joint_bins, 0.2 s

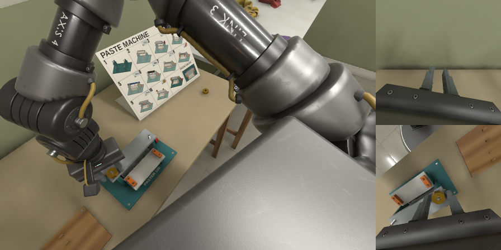R joints 121 -13 -121 115 -44 13 -143, 371 35 924, 1 1 -100, 4 100 1, 41. L joints 110 65 -122 117 -35 -42 -50, 616 422 990, 81 7 -58, 9 -100 0, 21. Torso joints 704. Base. Camera 108 -42 1390, 47 -35 -81, -59 -80 0

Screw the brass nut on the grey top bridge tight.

128 127 128 128 128 128 128 2 128 129 128 128 128 128 128 48 128 128 128 128
